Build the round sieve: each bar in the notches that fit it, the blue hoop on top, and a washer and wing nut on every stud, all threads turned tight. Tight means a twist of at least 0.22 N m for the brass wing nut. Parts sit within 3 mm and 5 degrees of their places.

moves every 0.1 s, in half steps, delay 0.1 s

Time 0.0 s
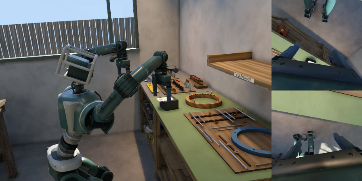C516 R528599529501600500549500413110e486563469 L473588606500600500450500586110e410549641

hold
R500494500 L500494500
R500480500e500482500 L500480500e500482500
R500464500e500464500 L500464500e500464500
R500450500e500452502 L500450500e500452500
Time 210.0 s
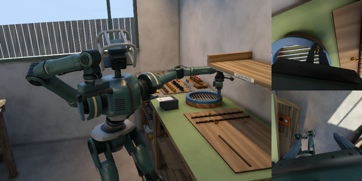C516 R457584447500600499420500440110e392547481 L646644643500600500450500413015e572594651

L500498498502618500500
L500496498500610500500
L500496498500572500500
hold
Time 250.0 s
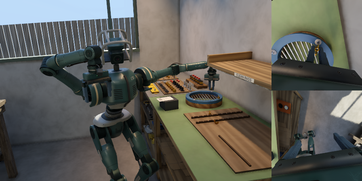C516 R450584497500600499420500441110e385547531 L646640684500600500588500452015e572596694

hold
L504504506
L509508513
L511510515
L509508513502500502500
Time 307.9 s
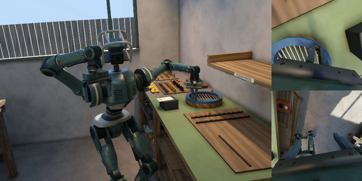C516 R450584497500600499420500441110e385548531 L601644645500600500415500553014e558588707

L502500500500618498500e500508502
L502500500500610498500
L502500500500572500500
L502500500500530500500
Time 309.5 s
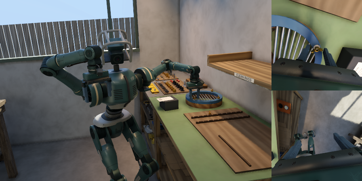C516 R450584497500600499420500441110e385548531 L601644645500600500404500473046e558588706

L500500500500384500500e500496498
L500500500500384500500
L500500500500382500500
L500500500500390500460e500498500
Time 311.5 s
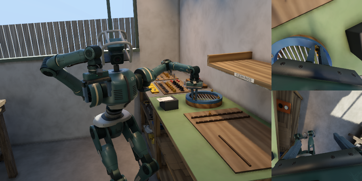C516 R450584497500600499420500441110e385548531 L601644645500600500415500553014e558588706

L502500502500618498500
L502500500500610498500
L502500500500570498500
L502500500500528498500
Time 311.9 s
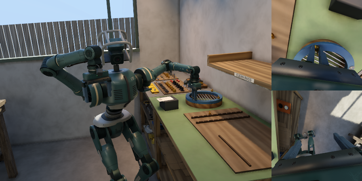C516 R450584497500600499420500441110e385548531 L601644645500600500478500598014e558589707

hold
hold
L502500500500452500532
L502500500500406500500e500500500
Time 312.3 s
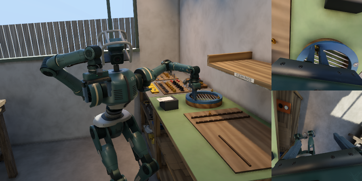C516 R450584497500600499420500441110e385548531 L601644645500600500481500598014e558589707

L500500500500384500500
L498500500500382500500
L500500500500382500500e500498500
L500500500500382500500
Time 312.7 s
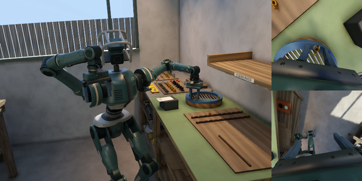C516 R450584497500600499420500441110e385548531 L601644645500600500416500554046e558588707

L500500500500384500500
L500500500500382502500
L500500500498382502500e500500500
L500500500498382500500
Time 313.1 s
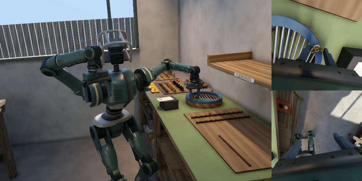C516 R450584497500600499420500441110e385548531 L601644645500600500404500473046e558587706

L500500500500384500500
L500502500500382500500
L500500500500382500500
L500500500500390502460e500500500
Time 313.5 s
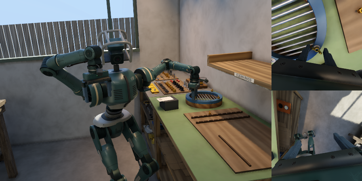C516 R450584497500600499420500441110e385548531 L601644645500600500455500411046e558586706

L500500500500430502460
L500500500500472500460
L500500500500496500465
L500500500500508500500
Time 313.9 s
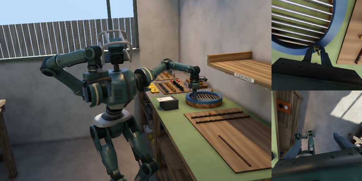C516 R450584497500600499420500441110e385548531 L601644645500600500495500400022e558586706

L500500500500548500500
L500500500500590498500
L500500500500614498500
L500500500500618498500
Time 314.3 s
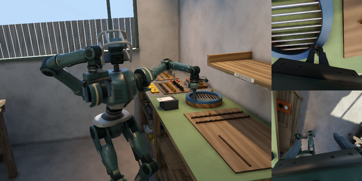C516 R450584497500600499420500441110e385548531 L601644645500600500455500411014e558586706

L500500500502618500500e502510502
L500500500502618498500
L500500500500616498500
L500500502500618500500
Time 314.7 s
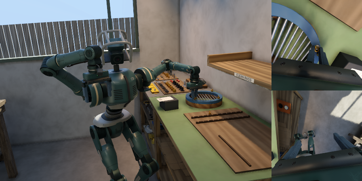C516 R450584497500600499420500441110e385548531 L601644645500600500404500473014e558587706

L500500502500618500500e500508502
L500500502500616500500
L500500500500618498500
L500500500500618498500
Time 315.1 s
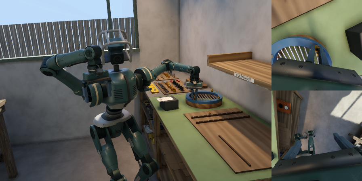C516 R450584497500600499420500441110e385548531 L601644645500600500415500553014e559588707

L502500500500618498500
L502500500500610500500e500508502
L502500500500572500500
hold
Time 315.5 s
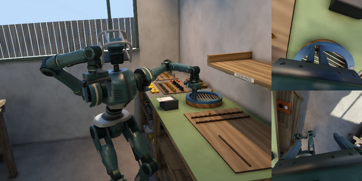C516 R450584497500600499419500441110e385548531 L601644645500600500478500598014e559589707

hold
L502500500500500498500
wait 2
L502500500500454500532
L502500500500406500500
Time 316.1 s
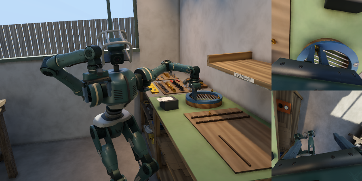C516 R450584497500600499420500441110e385548531 L601644645500600500484500599014e559589707

L500500500500384500500
L498500500500382500500e498500502
L500500500500382500500
L500500500500384500500
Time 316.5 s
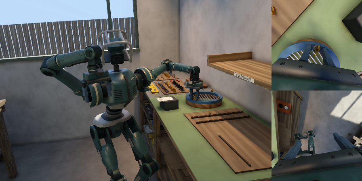C516 R450584497500600499420500441110e385548531 L601644645500600500422500562043e558588707

L500500500500382502500
L500500500498384500500
L500500500498384500500e498502502
L500500500500382500500
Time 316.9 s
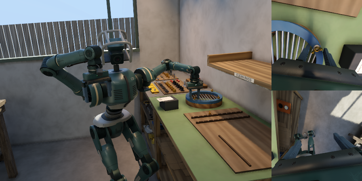C516 R450584497500600499420500441110e385548531 L601644645500600500401500484046e558587706

L500500500500382502500
L500500500500382500500
L500500500500382500500
L500500500500392500460
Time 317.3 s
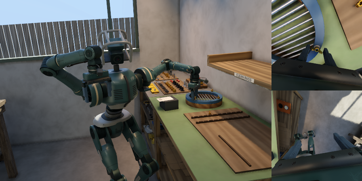C516 R450584497500600499420500441110e385548531 L601644645500600500446500416046e558587706

L500500500500430500460
L500500500500470500460
hold
L500500500500508500500
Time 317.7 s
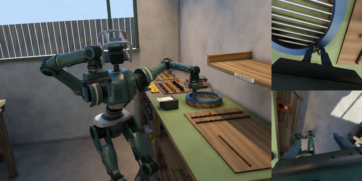C516 R450584497500600499420500441110e385548531 L601644645500600500495500400023e558585706

L500500500500548500500e500510502
L500500500500590500500
L500500500500612500500
L500500500500616500500
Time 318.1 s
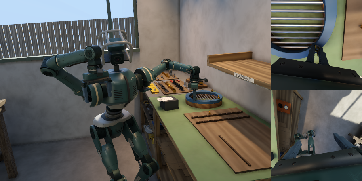C516 R450584497500600499420500441110e385548531 L601644645500600500464500407014e558587706

L500500500500618500500
L500500500500618500500e500506502
L500500500500618498500
L500500500500616498500
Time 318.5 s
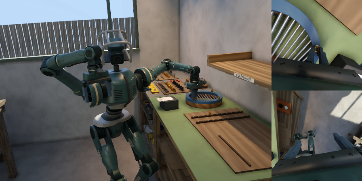C516 R450584497500600499420500441110e385548531 L601645645500600500407500464014e558587706

L500500500500618498500e500510502
L500500502500618500500
L500500500500618500500
L500500500500616498500
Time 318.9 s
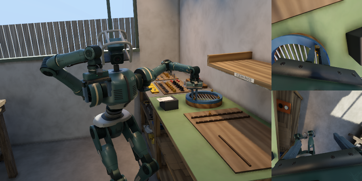C516 R450584497500600499420500441110e385548531 L601645645500600500411500545014e559589707

L502500500500618498500
L502500500500610498500
L502500500500570500500
L502500500500528500500
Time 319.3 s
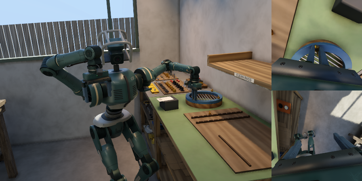C516 R450584497500600499420500441110e385548531 L601645645500600500472500596014e559589707

hold
hold
L502500500500454500532e500508502
L502500500500406500500
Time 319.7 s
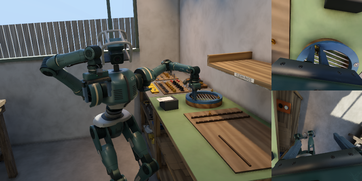C516 R450584497500600499420500441110e385548531 L601645645500600500484500599014e559589706

L500500500500384500500
L498500500500382500500
L498500500500382500500
L500500500500384500500e500500500
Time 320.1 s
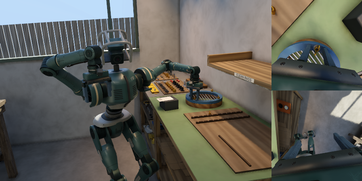C516 R450584497500600499420500441110e385548531 L601645645500600500422500563046e559588707

L500500500500382500500
L500500500498382500500
L500500500498382500500
L500500500500384502500
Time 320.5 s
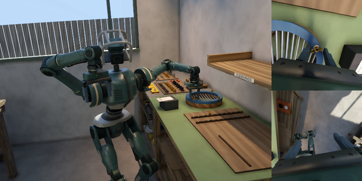C516 R450584497500600499420500441110e385548531 L601645645500600500401500484046e558588707

L500500500500384502500e502500498
L500500500500382500500
L500500500500384500500
L500500500500392500460
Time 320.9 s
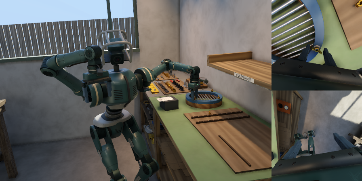C516 R450584497500600499420500441110e385548531 L601645645500600500445500416046e558587706

L500500500500430500460
L500500500500472500460
L500500500500496500466
L500500500500506500500
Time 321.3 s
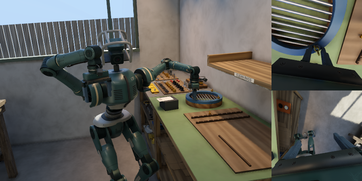C516 R450584497500600499420500441110e385548532 L601645645500600500494500400026e558585706

L500500500500542500500e502506500
L500500500500580500500
L500500500500600500500
L500500500500602500500e500508502
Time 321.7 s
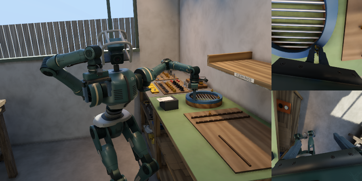C516 R450584497500600499420500441110e385548531 L601645645500600500467500406014e558586706

L500500500500602500500
L500500500500604500500
L500500500500604500500
L500500500500604498500
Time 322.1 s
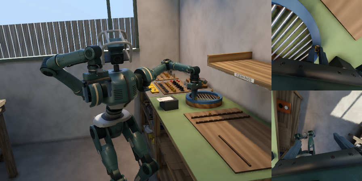C516 R450584497500600499420500441110e385548531 L601645645500600500412500452014e558587706

L500500500500602498500e500510502
L500500500500602498500
L500500500500602500500
L500500500500604500500
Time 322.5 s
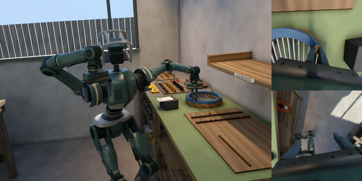C516 R450584497500600499420500441110e385548531 L601645645500600500402500522014e558588707

L500500500500604500500
L500500500500602498500
L500500500500588498500
L500500500500570500500e502510500
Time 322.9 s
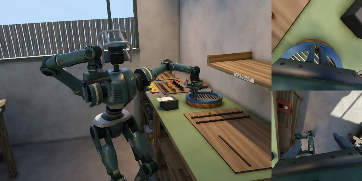C516 R450584497500600499420500441110e385548531 L601645645500600500443500582014e558588707

L500500500500558500500
L500500500500550500500
L500500500500532500500
hold
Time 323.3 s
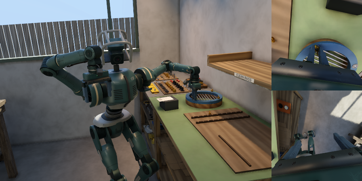C516 R450584497500600499420500441110e385548531 L601645645500600500483500599014e559589707

hold
hold
L500500500500514500500
L500500500500528500500
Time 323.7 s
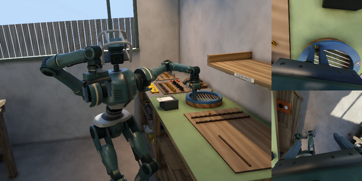C516 R450584497500600499420500441110e385548531 L601645645500600500489500599014e559589707

L500500500500534498500
L500500500500532498500
L500500500500522500500
hold
